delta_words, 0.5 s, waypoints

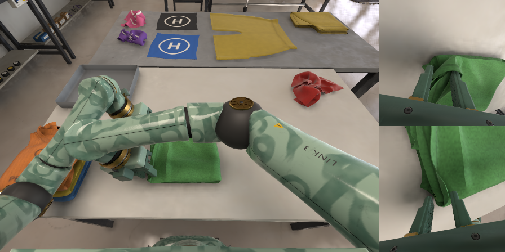R -123 470 170, 35 94 1, 94 -35 0, 29. L -129 468 309, 45 90 1, 90 -45 1, 29. Base. Head 0 54. Camera 516, 0 81 59, 100 0 0

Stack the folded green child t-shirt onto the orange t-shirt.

R left 1 up 30 away 2 tipleft 10 open 18 L up 31 near 2 tipleft 15 open 20 B500500500
